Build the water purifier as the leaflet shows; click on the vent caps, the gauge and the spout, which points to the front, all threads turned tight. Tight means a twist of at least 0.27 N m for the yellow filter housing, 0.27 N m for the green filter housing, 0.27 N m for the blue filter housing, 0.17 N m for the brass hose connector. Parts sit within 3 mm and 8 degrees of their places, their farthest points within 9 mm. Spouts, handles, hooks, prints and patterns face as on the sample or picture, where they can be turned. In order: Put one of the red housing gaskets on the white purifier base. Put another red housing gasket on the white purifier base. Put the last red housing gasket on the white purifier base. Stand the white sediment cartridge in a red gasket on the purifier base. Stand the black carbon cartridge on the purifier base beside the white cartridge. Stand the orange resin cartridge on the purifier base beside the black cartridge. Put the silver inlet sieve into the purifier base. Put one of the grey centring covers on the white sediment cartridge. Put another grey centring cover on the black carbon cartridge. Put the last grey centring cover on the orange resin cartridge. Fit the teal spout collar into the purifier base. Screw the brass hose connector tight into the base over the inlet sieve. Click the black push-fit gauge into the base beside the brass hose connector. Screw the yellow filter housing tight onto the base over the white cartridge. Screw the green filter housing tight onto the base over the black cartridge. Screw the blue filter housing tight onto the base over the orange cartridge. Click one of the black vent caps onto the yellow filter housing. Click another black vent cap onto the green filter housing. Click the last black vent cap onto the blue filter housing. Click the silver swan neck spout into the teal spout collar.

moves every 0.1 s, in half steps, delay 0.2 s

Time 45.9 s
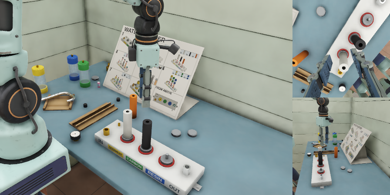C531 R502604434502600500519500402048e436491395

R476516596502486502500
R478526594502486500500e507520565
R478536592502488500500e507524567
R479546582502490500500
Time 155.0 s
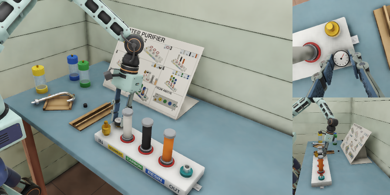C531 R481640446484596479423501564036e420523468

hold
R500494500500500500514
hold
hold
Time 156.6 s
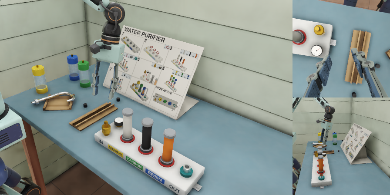C531 R460617461487598483401489509050e397500450

R431480549513424509500
R433482547513424509500
R435482548513424507500
R433484547513424507500
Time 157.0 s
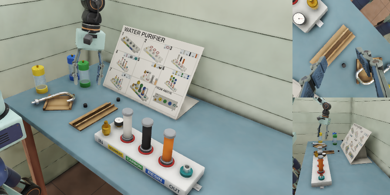C531 R446612470490598486410485459071e391495442

R435486546511426507500
R435486546512424505500
R435486546510422505500
R433486545510422505500
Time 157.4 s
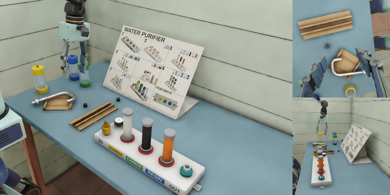C531 R430608482493599490454488412071e386492432

R433488547510424503500
R428490551510422503500
R428492551508424503500
R424494554508424501500
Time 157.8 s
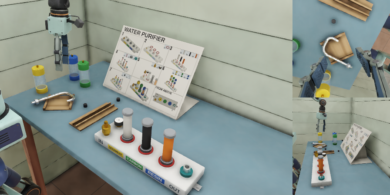C531 R417606491496600493505494400071e384491430

R418494558508424501500
R413500559508426501500
R411510561506430499500
R418524558504440498500
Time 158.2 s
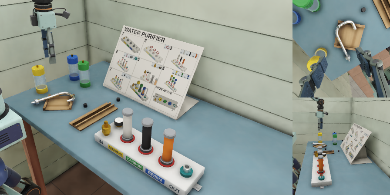C531 R400604503499600497560499420071e381491431

R435542546504456500500
R459550530504470500500
R483544512502484500500
R496532502
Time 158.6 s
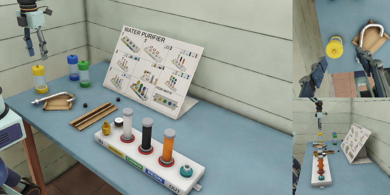C531 R383609516501600500589499454071e378494440

hold
hold
R500500500502500500500
hold
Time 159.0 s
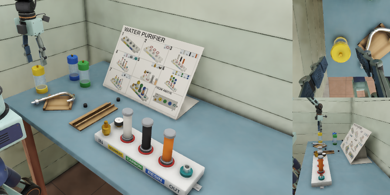C531 R381616517501600501592500460071e377496445

hold
R500506502
R500514502
R498526502
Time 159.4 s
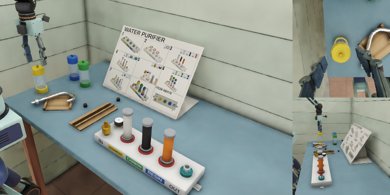C531 R381616517501600502592500461071e377496445

R498536500e490510521
R500538500
R500536500
R502524500
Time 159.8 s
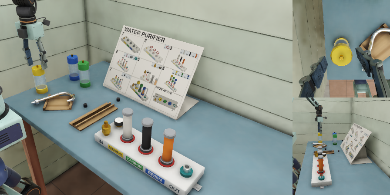C531 R380622518501600501592500461071e375498449

R500514500
hold
hold
R500500500500500500470
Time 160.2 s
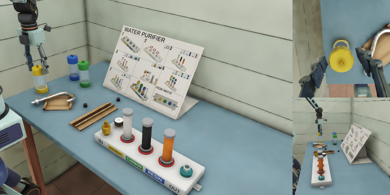C531 R380627518501600501592500460071e375499451

hold
hold
hold
hold
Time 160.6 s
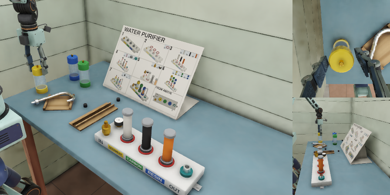C531 R380627518501600501592500460053e375499451

hold
hold
hold
R502478500
R506458499
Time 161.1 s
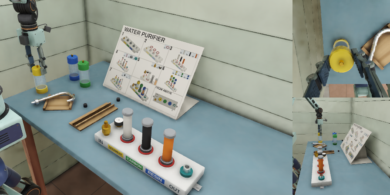C531 R380627518501600501592500460051e375499451

R525440491500494502500
R548434481498486502500
R571436471498480502500
R586446463498476502500
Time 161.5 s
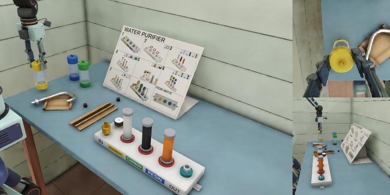C531 R384617516500600502593501464051e378495443

R593454457498472502500
R593458455498468502500
R591460453498464502500
R592460449498460502500
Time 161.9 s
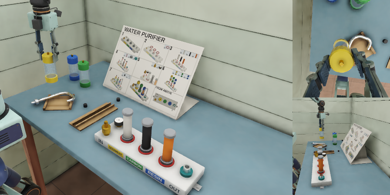C531 R401607509498600501598502479051e382492435

R588462445498458502500
R588462443498456502500
R588462443500456502500
R587464441500454502500
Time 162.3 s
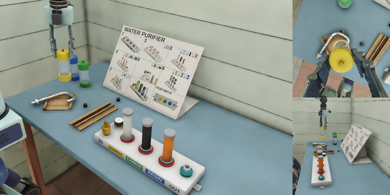C531 R423597496496600499599504513051e386491427

R583466438500454502500
R583466436500454500500
R581466434502454498500
R579466432502452498500
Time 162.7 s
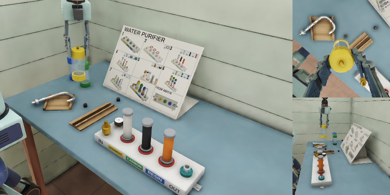C531 R442589482495600498589505545051e389490423

R580468428502454498500
R578472428502456498500
R576476423502458498500
R574478421502460496500
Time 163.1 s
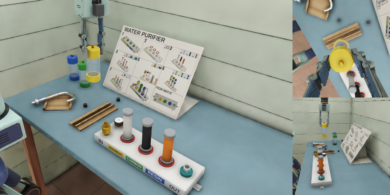C531 R457583469497600498571504570051e390490421

R573482417502462496500
R569486415502464496500
R565494412502468496500
R561504414500474496500
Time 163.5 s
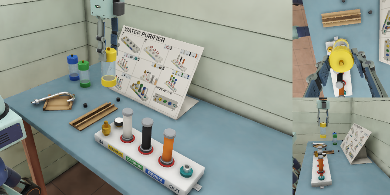C531 R475577448499600500544500590051e395491421

R550522423500480498500e533508515
R539536438500484498500
R522540464498490498500
R508536485498494498500
